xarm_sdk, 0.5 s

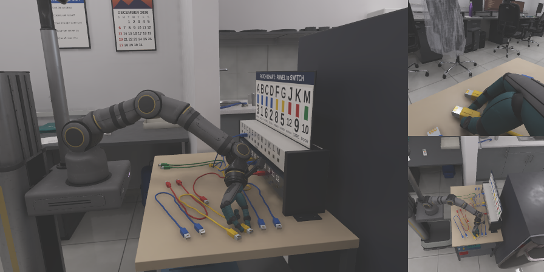R 520 -335 11, 32 -57 -75, -88 -48 -1, 2, tips 13 28 104, 13 50 106, 6 36 60. Base. Camera 352 -933 394, 12 97 -23, 99 -13 -3
arm.set_servo_cartesian([520.1, -334.7, 11.4, -179.5, -41.0, -61.8])
arm.set_gripper_position(24)
arm.move_thumb(13.4, 28.5, 104.3)
arm.move_index(13.3, 50.4, 105.6)
arm.move_middle(5.7, 36.4, 59.7)
base.move(0.0, 0.0, 0.0)

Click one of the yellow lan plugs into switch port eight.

arm.set_servo_cartesian([523.0, -320.0, 39.1, -179.7, -40.2, -57.4])
arm.set_gripper_position(0)
arm.move_thumb(14.3, 41.5, 100.0)
arm.move_index(15.5, 37.3, 100.5)
arm.move_middle(5.7, 36.5, 54.4)
